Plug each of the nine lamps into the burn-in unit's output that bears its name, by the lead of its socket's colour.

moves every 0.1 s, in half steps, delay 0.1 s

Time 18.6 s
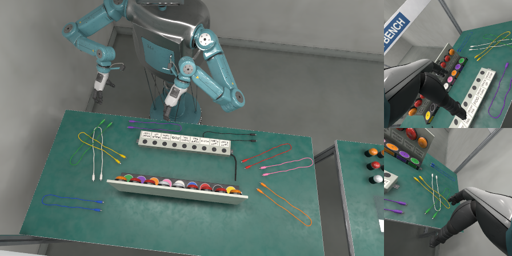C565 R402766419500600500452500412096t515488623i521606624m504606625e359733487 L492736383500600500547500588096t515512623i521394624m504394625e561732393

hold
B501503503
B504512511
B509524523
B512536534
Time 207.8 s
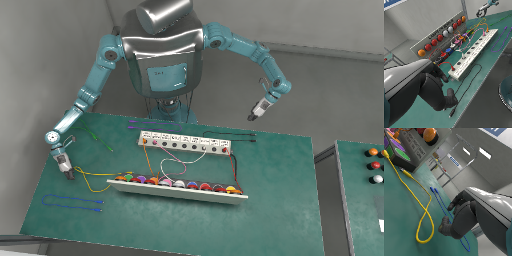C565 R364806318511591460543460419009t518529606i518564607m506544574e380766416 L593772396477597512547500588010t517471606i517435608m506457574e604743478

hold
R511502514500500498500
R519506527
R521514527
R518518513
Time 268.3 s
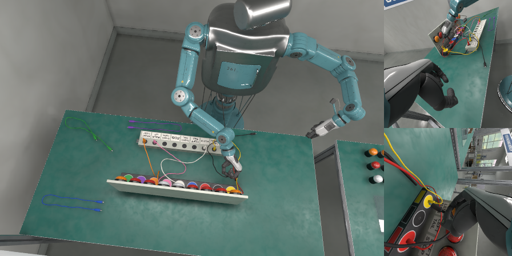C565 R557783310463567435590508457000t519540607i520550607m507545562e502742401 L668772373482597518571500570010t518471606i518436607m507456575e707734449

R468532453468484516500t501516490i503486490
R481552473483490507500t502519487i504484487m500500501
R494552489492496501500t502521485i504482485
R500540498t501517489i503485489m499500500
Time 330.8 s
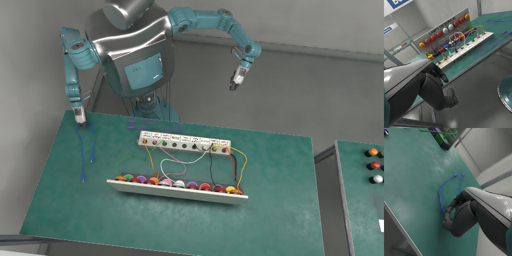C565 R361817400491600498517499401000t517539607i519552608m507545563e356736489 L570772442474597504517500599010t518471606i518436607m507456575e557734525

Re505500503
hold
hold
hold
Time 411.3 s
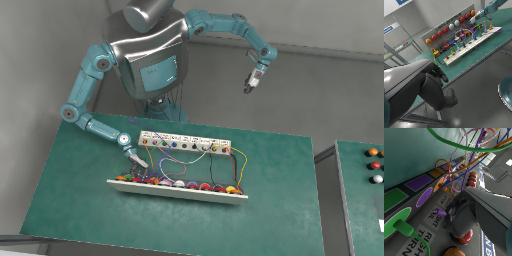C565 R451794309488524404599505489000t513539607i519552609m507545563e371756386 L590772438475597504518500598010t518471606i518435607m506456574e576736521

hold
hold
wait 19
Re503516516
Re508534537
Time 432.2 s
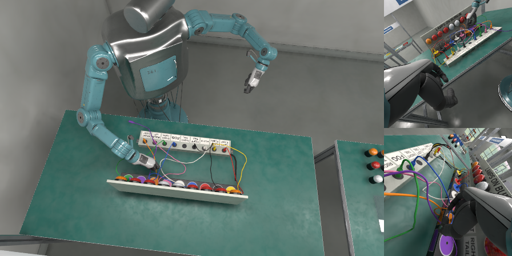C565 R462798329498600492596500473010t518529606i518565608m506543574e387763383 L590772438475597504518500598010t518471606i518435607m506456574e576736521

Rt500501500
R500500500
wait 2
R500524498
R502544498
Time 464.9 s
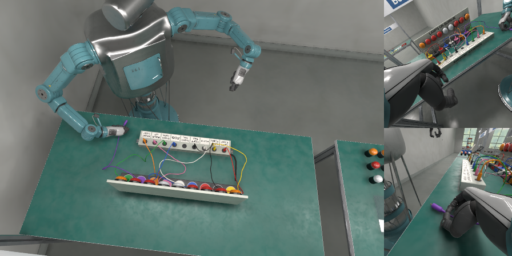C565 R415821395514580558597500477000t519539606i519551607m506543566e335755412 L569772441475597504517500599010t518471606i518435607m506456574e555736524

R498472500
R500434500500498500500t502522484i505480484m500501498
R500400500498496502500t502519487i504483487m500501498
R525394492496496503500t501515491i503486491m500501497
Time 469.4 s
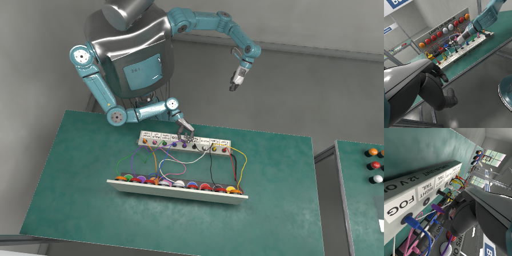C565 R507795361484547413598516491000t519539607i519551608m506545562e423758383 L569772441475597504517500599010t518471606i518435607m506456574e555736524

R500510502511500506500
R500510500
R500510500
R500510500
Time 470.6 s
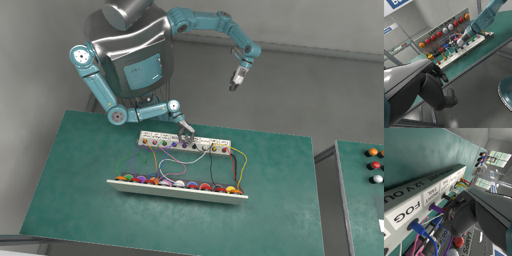C565 R507799361484550415598518492000t519539607i519551608m506545562e424759384 L569772441475597504517500599010t518471606i518435607m506456574e555736524

R496530499
hold
hold
R498516498500500502500t502523482i505480483m500499501
R500504500500500500500t500513492i502491492m500498503
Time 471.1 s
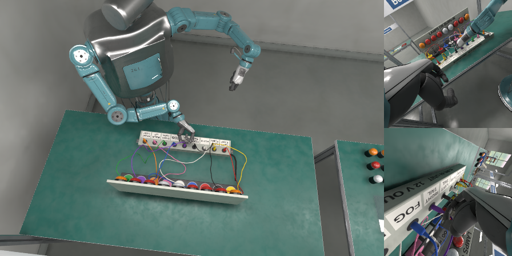C565 R507799361484550415598518492000t519539607i519551608m506545562e423759384 L569772441475597504517500599010t518471606i518435607m506456574e555736524

R502500500t499498498i499507498m500500506
R502498502t498490500i498513500m500500510
R505488519t498488500i498514500m500500509
R508470537500502500500t499489501i499509501
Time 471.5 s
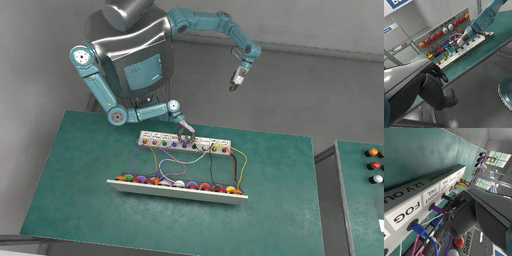C565 R508798363484550415598517492006t518532606i518562607m507544572e424759384 L569772441475597504517500599010t518471606i518435607m506456574e555736524

R508438545508504499500t500496500i500503500
R502406538517508495500t500501500e524468484
R480392516525510494500e507456458
R452398492529512493500e479466451
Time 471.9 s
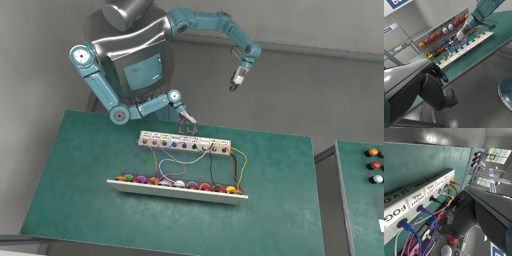C565 R508781370482560422598515489010t517529607i518565607m506544574e427754382 L570772441475597504517500599010t518471606i518435607m506456574e555736524

R414434472531512493500e435494452
R386472461533512492500e397512457
R371496457537514490500e374520465
R369500457537514490500e366514474
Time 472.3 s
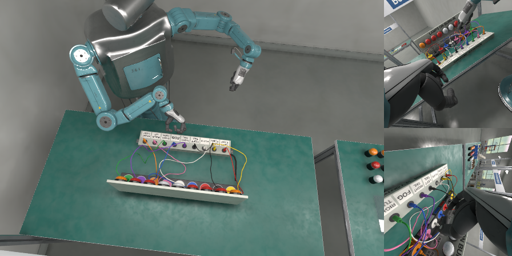C565 R487773364481578440598512485010t517529607i518565607m506544574e408755373 L569772441475597504517500599010t518471606i518435607m506456574e555736524

R369500459539514489500
R371498459538514487500
R371498459538514487500
R371498459538512487500e351478517
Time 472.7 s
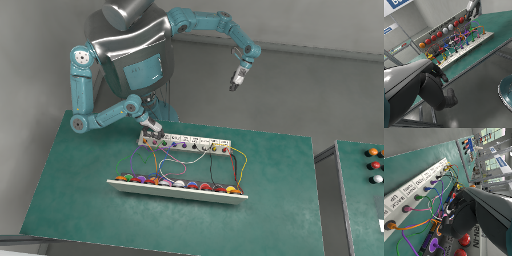C565 R460773357485593465597508479010t517529607i518565607m506544574e378755371 L569772441475597504517500599010t518471606i518435607m506456574e555736524

R371500459538512487500e351466529
R371500459538512485500e354448539
R372498461538510485500
R372498461536510486500
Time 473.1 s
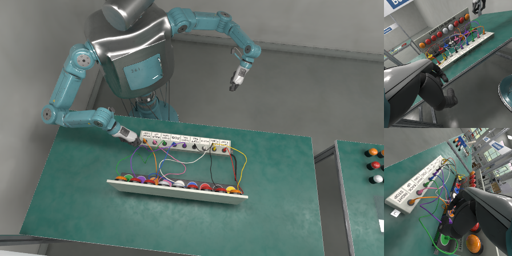C565 R433773350493600493596504473010t517529607i518565607m506544574e348744379 L569772441475597504517500599010t518471606i518435607m506456574e555736524

R372496461534510486500e395406550
R376496460532508484500e421418548
R386496465528506487500e452456541
R402498470525506490500
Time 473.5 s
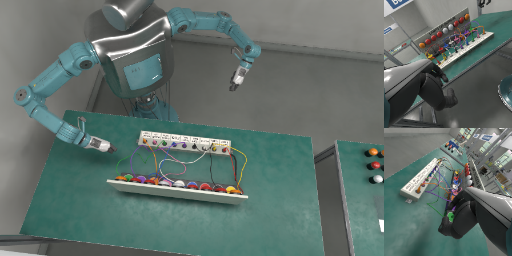C565 R408773343504599515595501468010t517529607i518565607m506544574e330729389 L569772441475597504517500599010t518471606i518435607m506456574e555736524

R423498479517504493500
R447500487511502496500
R473502495
hold
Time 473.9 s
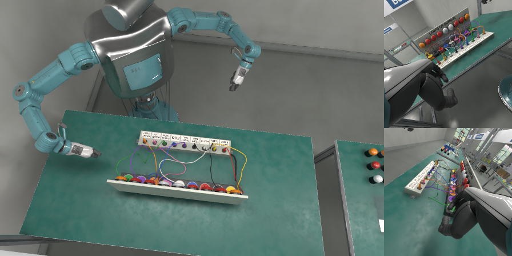C565 R396772339509597524594500466010t517529607i518565607m506544574e329731392 L569772441475597504517500599010t518471606i518435607m506456574e555736524

R500500500502500500500
R500500502
R500500500500500500500
hold
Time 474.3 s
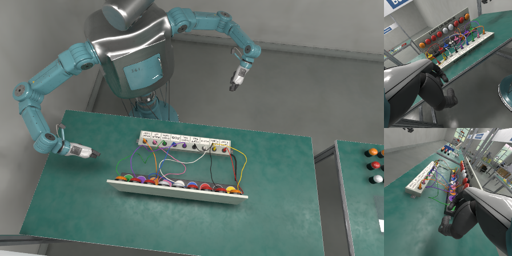C565 R396772339509597524594500466010t517529607i518565607m506544574e329731392 L569772441475597504517500599010t518471606i518435607m506456574e555736524

R500500500
hold
hold
hold
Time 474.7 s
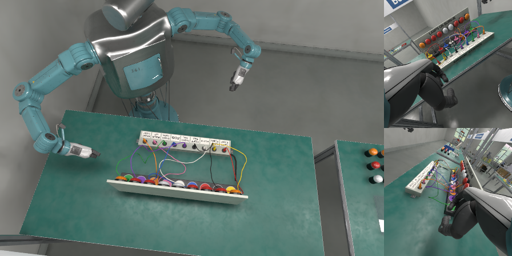C565 R396772339509597524594500466010t517529607i518565607m506544574e329731392 L569772441475597504517500599010t518471606i518435607m506456574e555736524

hold
hold
hold
hold
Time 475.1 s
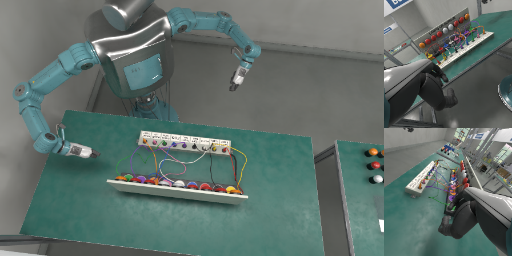C565 R396772339509597524594500466010t517529607i518565607m506544574e329731392 L569772441475597504517500599010t518471606i518435607m506456574e555736524

done
